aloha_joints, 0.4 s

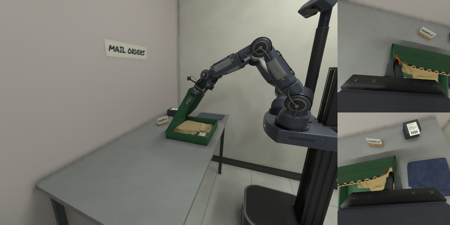R joints 6 39 18 81 -56 38 43, 670 -204 297, 58 -1 -82, -9 -99 -5, 3. L joints -15 39 -15 81 -24 28 24, 671 202 297, 58 1 -82, 10 -99 6, 3. Torso joints 585. Base. Camera 311 1211 520, 43 -86 -27, -90 -44 -2
[-0.266, 0.677, -0.270, 1.412, -0.413, 0.495, 0.422, 0.03, 0.110, 0.680, 0.314, 1.413, -0.982, 0.658, 0.753, 0.03, 0.585, 0.000, 0.000, 0.000]

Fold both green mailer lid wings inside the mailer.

[-0.234, 0.730, -0.234, 1.311, -0.389, 0.546, 0.381, 0.03, 0.104, 0.737, 0.326, 1.320, -0.962, 0.690, 0.700, 0.03, 0.585, -0.019, 0.000, -0.001]
